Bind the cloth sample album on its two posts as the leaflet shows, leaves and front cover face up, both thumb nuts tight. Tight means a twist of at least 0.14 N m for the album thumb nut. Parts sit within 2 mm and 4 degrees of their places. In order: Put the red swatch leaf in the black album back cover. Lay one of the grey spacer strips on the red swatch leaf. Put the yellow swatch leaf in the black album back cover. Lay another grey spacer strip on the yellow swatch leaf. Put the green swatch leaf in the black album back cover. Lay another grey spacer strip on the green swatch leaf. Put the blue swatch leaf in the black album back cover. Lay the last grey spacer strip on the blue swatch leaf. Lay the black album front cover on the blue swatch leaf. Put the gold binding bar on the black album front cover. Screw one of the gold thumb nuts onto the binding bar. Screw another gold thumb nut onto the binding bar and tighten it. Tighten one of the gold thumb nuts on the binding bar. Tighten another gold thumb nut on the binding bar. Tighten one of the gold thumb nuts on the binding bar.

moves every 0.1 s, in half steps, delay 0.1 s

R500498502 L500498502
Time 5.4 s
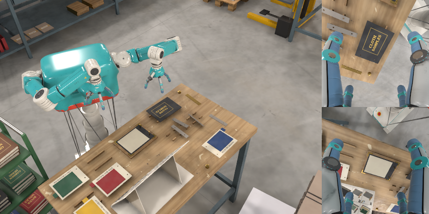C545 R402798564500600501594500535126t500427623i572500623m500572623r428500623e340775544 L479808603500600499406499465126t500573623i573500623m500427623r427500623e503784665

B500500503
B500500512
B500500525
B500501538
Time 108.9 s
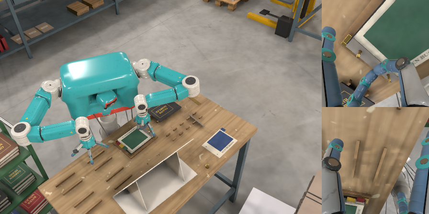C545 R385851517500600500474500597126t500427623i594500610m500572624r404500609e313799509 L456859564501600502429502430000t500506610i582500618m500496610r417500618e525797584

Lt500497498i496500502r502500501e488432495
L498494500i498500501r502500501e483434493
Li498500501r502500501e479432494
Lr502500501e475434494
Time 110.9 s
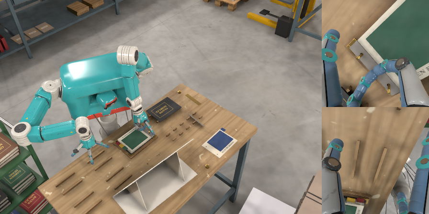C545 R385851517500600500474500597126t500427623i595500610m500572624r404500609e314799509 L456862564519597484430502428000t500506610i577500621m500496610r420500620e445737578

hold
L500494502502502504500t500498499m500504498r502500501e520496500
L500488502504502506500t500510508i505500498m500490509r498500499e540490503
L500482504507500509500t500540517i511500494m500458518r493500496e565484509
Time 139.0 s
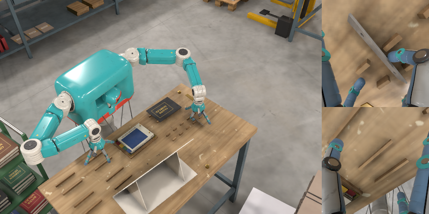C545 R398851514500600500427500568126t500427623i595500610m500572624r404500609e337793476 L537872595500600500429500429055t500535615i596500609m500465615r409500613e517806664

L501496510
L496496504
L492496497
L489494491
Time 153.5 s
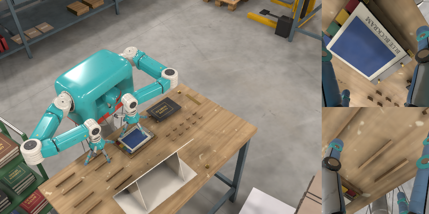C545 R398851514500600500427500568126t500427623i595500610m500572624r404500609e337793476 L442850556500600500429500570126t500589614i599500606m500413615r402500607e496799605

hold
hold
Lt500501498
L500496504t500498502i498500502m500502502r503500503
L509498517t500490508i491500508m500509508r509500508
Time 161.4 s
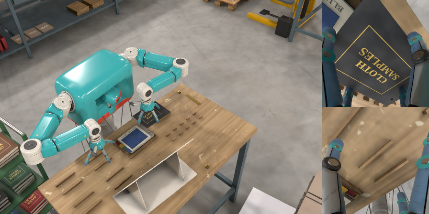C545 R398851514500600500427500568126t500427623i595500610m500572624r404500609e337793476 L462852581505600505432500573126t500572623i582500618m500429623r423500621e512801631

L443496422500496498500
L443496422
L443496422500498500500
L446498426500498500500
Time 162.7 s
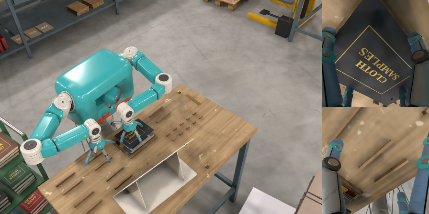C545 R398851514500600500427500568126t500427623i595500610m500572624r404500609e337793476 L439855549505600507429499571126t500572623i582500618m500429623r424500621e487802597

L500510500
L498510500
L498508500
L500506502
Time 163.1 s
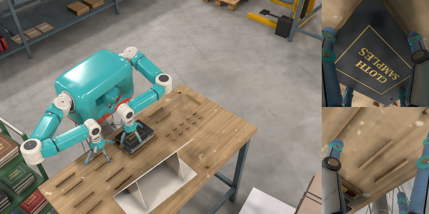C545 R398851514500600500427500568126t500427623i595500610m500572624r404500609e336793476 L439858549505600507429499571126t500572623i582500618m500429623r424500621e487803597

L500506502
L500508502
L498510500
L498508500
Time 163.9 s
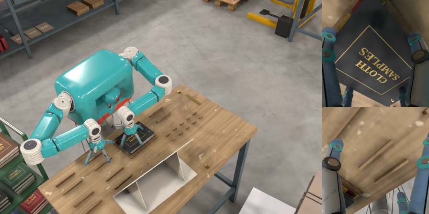C545 R398851514500600500427500568126t500427623i595500610m500572624r404500609e336793476 L439862549506600507429499571126t500572623i582500619m500429623r423500621e487805597

L500496500
hold
L498498500
hold
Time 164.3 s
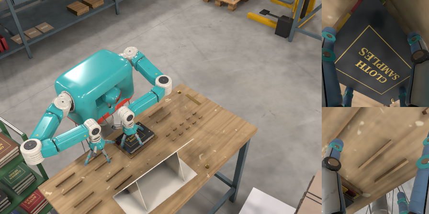C545 R398851514500600500427500568126t500427623i595500610m500572624r404500609e336793476 L439862549505600507429499571126t500572623i582500619m500428623r424500622e487806597

L498498502
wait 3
L500498500t500479505i497500502m500539505r499500500
Lt500490503i505500497m500518505r491500495
Lt500513493i514500490m500489495r480500487
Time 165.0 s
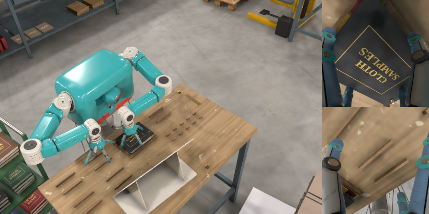C545 R398851514500600500427500568126t500427623i595500610m500572624r404500609e336793476 L439863549505600507429499571126t500572623i582500618m500429623r423500622e487806597

Lt500526482i520500483m500471481r475500480
Lt500527480i517500485m500471480r479500481
Lt500520482i511500489m500477480
Li506500494m500488488
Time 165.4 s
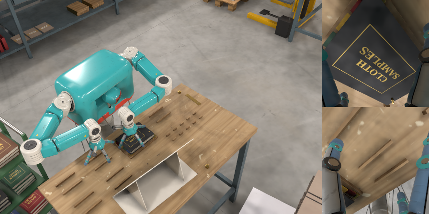C545 R398851514500600500427500568126t500427623i595500610m500572624r404500609e336793476 L439863549505600507429499571126t500598606i602500603m500403608r398500603e487806597

L498496502
Lt500505495
hold
L500490500
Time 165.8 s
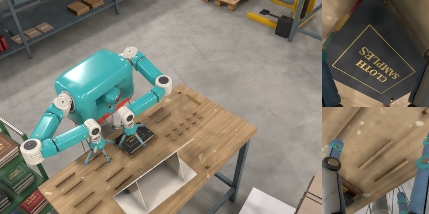C545 R398851514500600500427500568126t500427623i595500610m500572624r404500609e336793476 L439863549505600507429499571126t500601604i604500600m500396600r396500600e487806597

L500482500498500500500t500501498
L498472502494500502500
L498466502493500507500
L500464502491500507500
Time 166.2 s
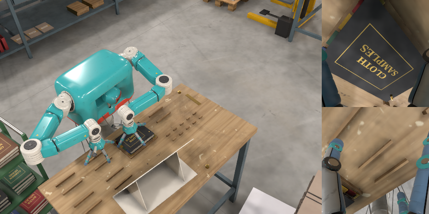C545 R398851514500600500427500568126t500427623i595500610m500572624r404500609e336793476 L439860549505600505429500571126t500603601i604500600m500396600r396500600e488804598

L500468502493500507500
hold
L498492502
hold
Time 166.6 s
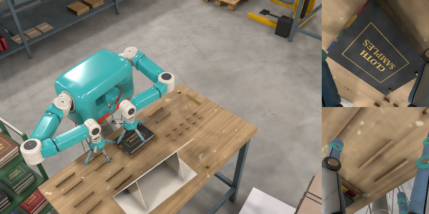C545 R398851514500600500427500568126t500427623i595500610m500572624r404500609e336793476 L439854549500600500429500571126t500603601i604500600m500396600r396500600e491802600

hold
Lt500502498m500499499
Lt500497503i500500501m500504504r500500501
Lt500487513i497500503m500514513r503500504
Lt500477518i494500506m500523518r506500506
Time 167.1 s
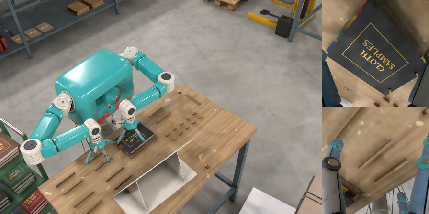C545 R398851514500600500427500568126t500427623i595500610m500572624r404500609e336793476 L439854549500600500429500571126t500602603i602500603m500399604r398500602e491802600

Lt500479515i496500504m500524516r506500506
Lt500481511m500520512r504500504
hold
Lr498500498
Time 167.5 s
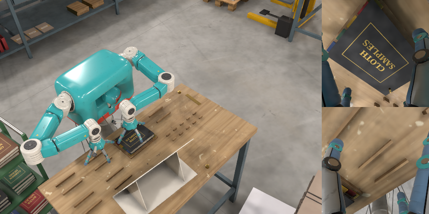C545 R398851514500600500427500568126t500427623i595500610m500572624r404500609e336793476 L439854549500600500429500571126t500577621i597500607m500424621r405500610e491802600

Lm500502501
L502496504t500494500m500506500r499500499
L513498515498494500500t500488500m500512500
L531500530498486500500t500489500m500511500
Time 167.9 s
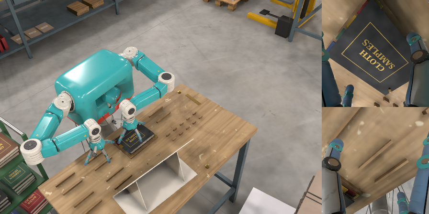C545 R398851514500600500427500568126t500427623i595500610m500572624r404500609e336793476 L439854550500600500429500570125t500569624i597500608m500431624r405500610e491802600

L557500554500474500500t500490499m500511499
L578500572500464500500t500493500m500511500
L591502583500460500500t500495500m500511500
L593504587502458500500t500495500m500512500r498500498
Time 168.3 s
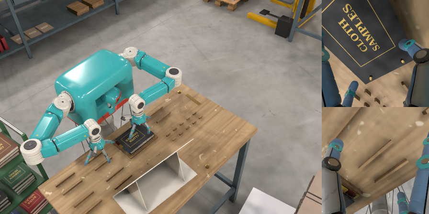C545 R398851514500600500427500568126t500427623i595500610m500572624r404500609e336793476 L453855562500600499416500554098t500557623i597500608m500445623r406500610e501803612

L594504589502456500500t500494500m500511499
L594502589500456500500t500493500m500512495
L594502589500458500500t500492500m500512492
L594502589502458500500t500492499m500513489
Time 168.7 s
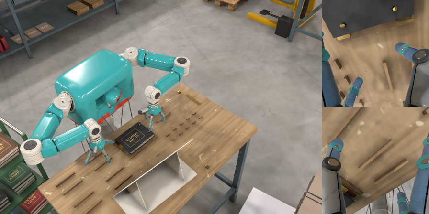C545 R398851514500600500427500568126t500427623i595500610m500572624r404500609e336793476 L474856580500600499403500524076t500549623i597500608m500460621r406500611e514804637

L593502587502458500500t500492497m500511492
L595502586500458498500t500492495m500511496
L595502586500458498500t500490492m500503498
L593502587500456500500t500488490m500505499
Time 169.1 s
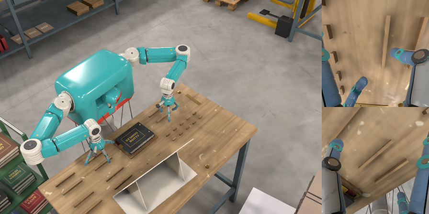C545 R398851514500600500427500568126t500427623i595500610m500572624r404500609e336793476 L495858599500600499400500493051t500539620i597500608m500474612r406500611e517801665

L593502587500456500500t500489493
L593502587500458500500t500492496
L595502586500458500500t500494499
L593502583500458500500t500503502i498500502m500506498r499500499
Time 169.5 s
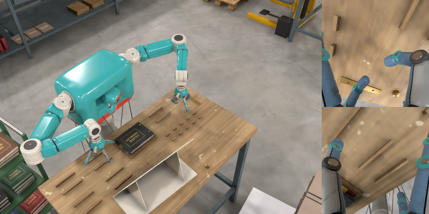C545 R398851514500600500427500568126t500427623i595500610m500572624r404500609e336793476 L516859617500600499408500462036t500526611i597500608m500477611r406500611e512796688

L585502575500462500500t500506501i500500501m500500501r498500498
L570500564500468500500t500497499m500501500
L546498542500480498500t500495499m500497501r497500497
L522498522500490498500t500495499
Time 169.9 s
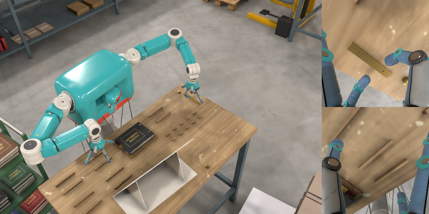C545 R398851514500600500427500568126t500427623i595500610m500572624r404500609e336793476 L533860632500600499421499439034t500526612i596500609m500479611r407500611e507792699

L507498507i501500499r498500498
hold
Li502500498
Lr498500498
L498500500
L498516504502500500500r498500498
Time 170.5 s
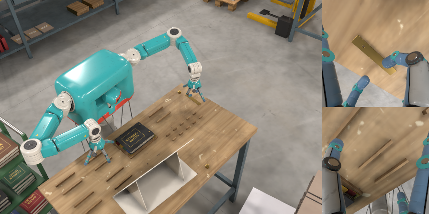C545 R398851514500600500427500568126t500427623i595500610m500572624r404500609e336793476 L535860634500600499422500437033t500523611i595500610m500477611r407500612e506792700

L499536510r498500498e502506498
L499550512r498500498
L499554510500498500500r498500498
L499546506
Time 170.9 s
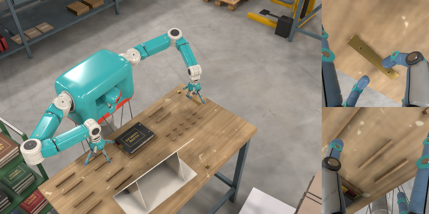C545 R398851514500600500427500568126t500427623i595500610m500572624r404500609e336793476 L535868635500600500422500437033t500523611i595500610m500477611r409500613e506793700

L500530502
L500514500r496500497
L498504500r496500496
Lr496500496
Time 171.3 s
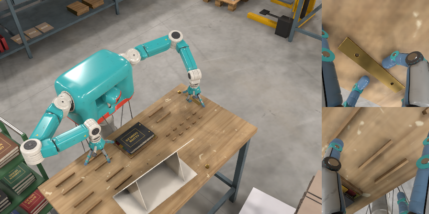C545 R398851514500600500427500568126t500427623i595500610m500572624r404500609e336793476 L535875636500600500423500436033t500523611i595500610m500477611r409500613e507797699

Lm500500501r496500497
Lr496500496
Lt500501501r496500496
Lt500496501i501500499m500504501
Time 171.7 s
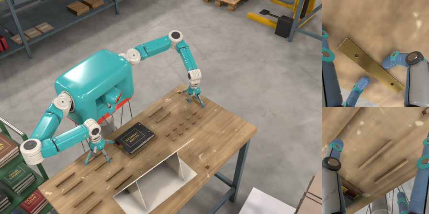C545 R398851514500600500427500568126t500427623i595500610m500572624r404500609e336793476 L535875636500600500423500436033t500523610i595500610m500477610r405500610e507797699

hold
Lm500504501
Lt500497501m500504501
Lt500497501m500504501r500500501
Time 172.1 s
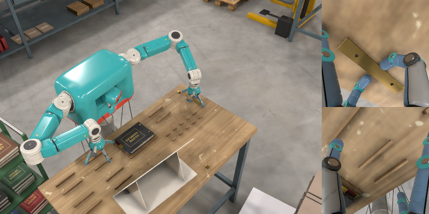C545 R398851514500600500427500568126t500427623i595500610m500572624r404500609e336793476 L535875636500600500423500436025t500519610i595500610m500480610r403500608e507797699

Lm500504501
Lt500497501m500504501
Lt500497500m500504500
L500500504t500501500m500501500
L498492504t500499498i500500499m500504497r503500503
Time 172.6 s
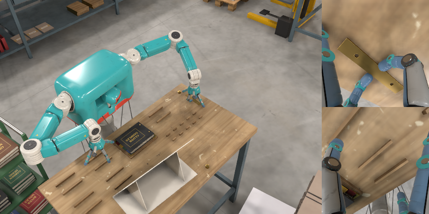C545 R398851514500600500427500568126t500427623i595500610m500572624r404500609e336793476 L534875636500600500423500436018t500516611i595500610m500484611r404500608e507797699

L498478502t500498498i497500502m500504497r505500504
L498458500t500497498i496500503m500505497r505500504
L498446500i496500503r505500504
L500454500i498500502r505500504
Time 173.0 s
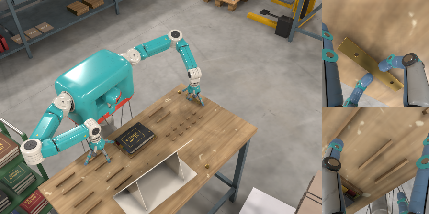C545 R398851514500600500427500568126t500427623i595500610m500572624r404500609e337793476 L534871636500600500423500436017t500516610i589500614m500486610r408500612e507795700

L500470502t500496498r505500504
L500484500i500500499r506500504
Li499500500
Li498500501m500505497r504500502
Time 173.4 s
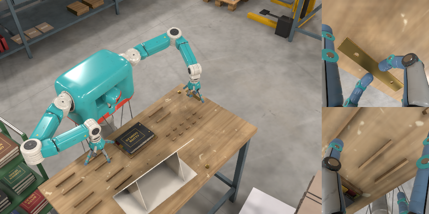C545 R398851514500600500427500568126t500427623i595500610m500572624r404500609e336793476 L535864636500600500423500436017t500516611i586500617m500485610r414500617e506792700

Li494500503r504500502
L496496498r504500502
L483494487i494500503r505500502
L467490471
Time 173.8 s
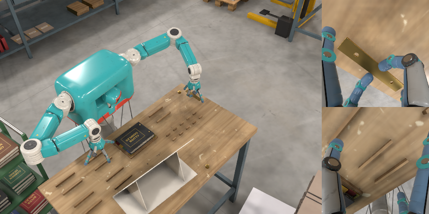C545 R398851514500600500427500568126t500427623i595500610m500572624r404500609e336793476 L534864636500600500423500436017t500516611i581500619m500485610r418500619e506792700

L444486448500498500500
L422484430
L411482419500498500500
L407482413500496502500e534520429
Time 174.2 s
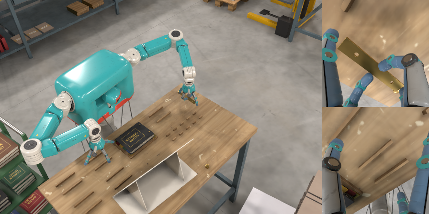C545 R398851514500600500427500568126t500427623i595500610m500572624r404500609e336793476 L523862625500600500424500436017t500516611i578500620m500485610r422500620e509794696

L406480411e533516413
L407480413502498500500e530522403
L407482413500496500500e523524392
L407482413
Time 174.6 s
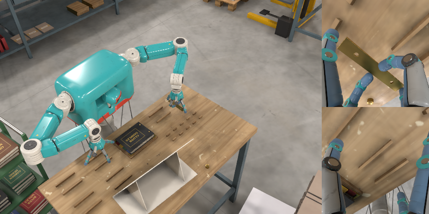C545 R398851514500600500427500568126t500427623i595500610m500572624r404500609e336793476 L503859607499600501425500434017t500516611i578500620m500485610r422500620e515799678

L405482414500496500500
L405480414
L406480411500496500500
L409482413
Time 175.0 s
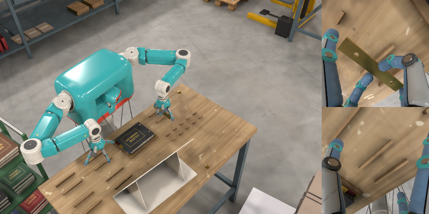C545 R398851514500600500427500568126t500427623i595500610m500572624r404500609e337792476 L482856588499600501427500432017t500516611i578500620m500485610r422500620e517803652

L413486419
L424492430500498500500i499500501m500503499r500500501
L446504450t500499500m500502500
L468512473498498500500t500498503i518500488m500501504r482500488
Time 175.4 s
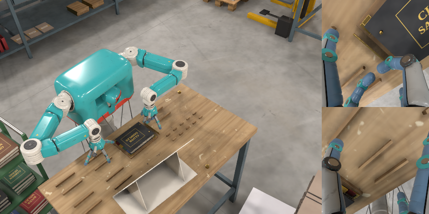C545 R398851514500600500427500568126t500427623i595500610m500572624r404500609e337792476 L464854570499600501428500431009t500513609i578500621m500490608r422500620e510804627

L487508489
Lt500497502m500502503r485500489
Lt500495500m500504500
Lt500495500m500505500
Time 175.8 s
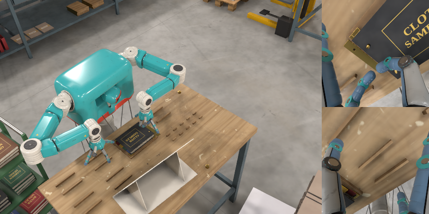C545 R398851514500600500427500568126t500427623i595500610m500572624r404500609e337792476 L460856566499600500429499430006t500510611i594500611m500491611r406500611e507805622

Lt500495500m500505500
Lt500499499m500501499
L507500507498496496500t500502499m500498499
L518506519493488489500t500509500m500491500
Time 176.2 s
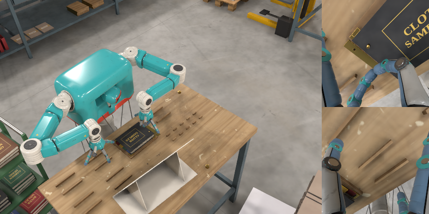C545 R398851514500600500427500568126t500427623i595500610m500572624r404500609e337792476 L460856567499600500429499430000t500506611i596500609m500495612r404500609e508805622

L531510530487482483500t500514500m500485500
L539514535482476477500t500514500m500484500
L535518533482474475500
L524518528484476473500
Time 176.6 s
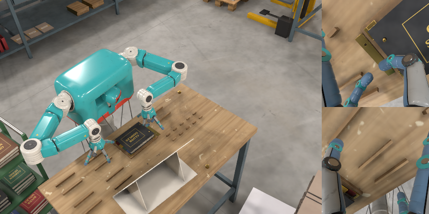C545 R398851514500600500427500568126t500427623i595500610m500572624r404500609e337792476 L466858571511599492438500421022t500519611i596500609m500483611r404500609e511805628

L514518519486480477500
L507520511488486481500t500501500
L506520503493492487500
L508516495
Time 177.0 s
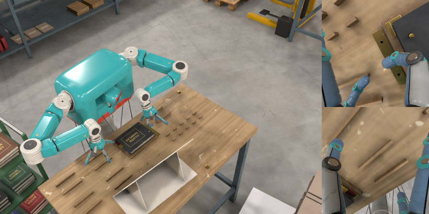C545 R398851514500600500427500568126t500427623i595500610m500572624r404500609e337792476 L471863576528595484451500413033t500523611i596500609m500477611r404500609e511807630

L511508489
L515502487
L519498482
L522496478
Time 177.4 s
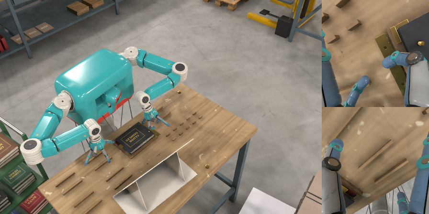C545 R398851514500600500427500568126t500427623i595500610m500572624r404500609e337792476 L473866573531594483452500412033t500523611i596500609m500477611r404500609e511809630

L524496476
L524496476
L524496478
L524496478r501500501
